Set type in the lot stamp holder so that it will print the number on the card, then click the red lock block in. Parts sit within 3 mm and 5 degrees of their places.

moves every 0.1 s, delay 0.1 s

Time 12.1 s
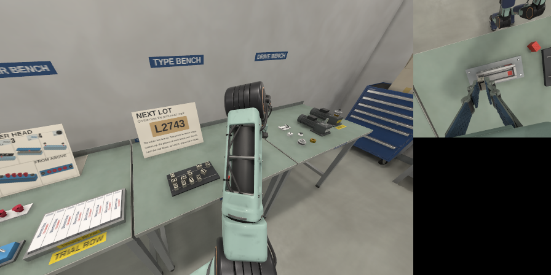C536 R564639404500600500409500458017e523535334

R500502500
hold
R499501500
hold
hold
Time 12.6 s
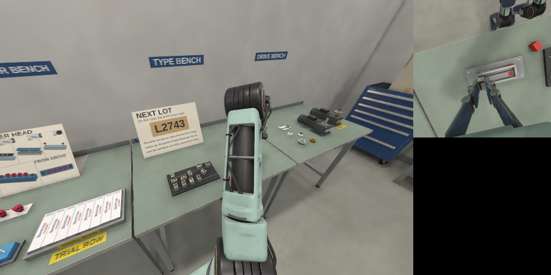C536 R564640404500600500409500458017e523536334

hold
R499505500
R498510500
R498512500e496504504
R499510500
R500508500
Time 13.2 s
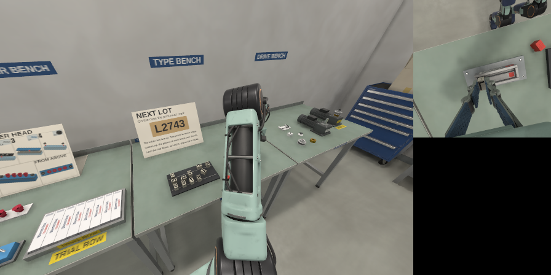C536 R563644404500600500409500458017e523537335

R501507500
R502506501
R502505501
hold
R501500500
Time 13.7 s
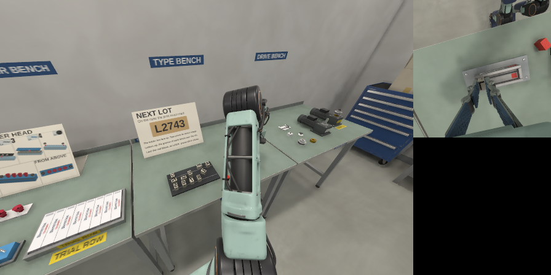C536 R564647405500600500409500458017e523539336

hold
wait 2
R501499500500500500519
hold
R500500500
hold
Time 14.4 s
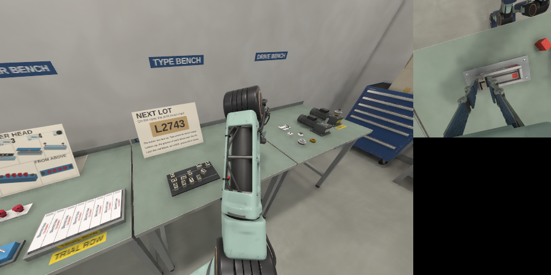C536 R564647405500600500409500459035e523539337

R499498500
R498487499
R493477497
R476478491
R459486485
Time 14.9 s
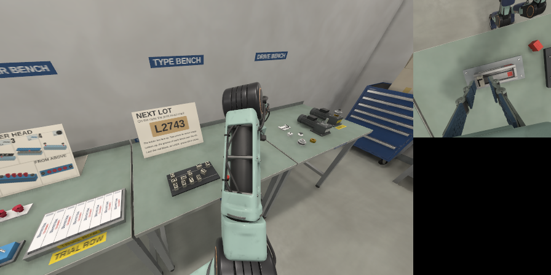C536 R562641404500600500409500459036e522536334

R450494482
R449499481500499500500
R448501481
R448501481
R448501481e478489480
